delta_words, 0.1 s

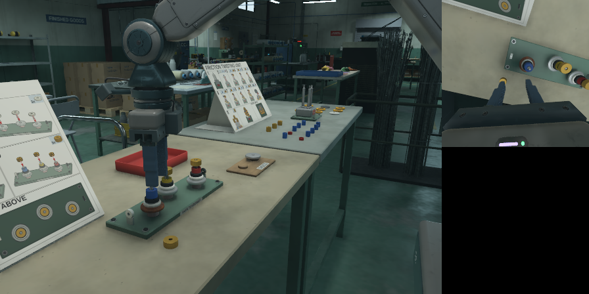R -113 215 579, 1 100 -1, 14 1 99, 44. Base. Camera 326, 0 27 96, 100 0 0

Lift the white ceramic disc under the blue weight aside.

R left 15 down 6 away 30 cw 17 B500500500
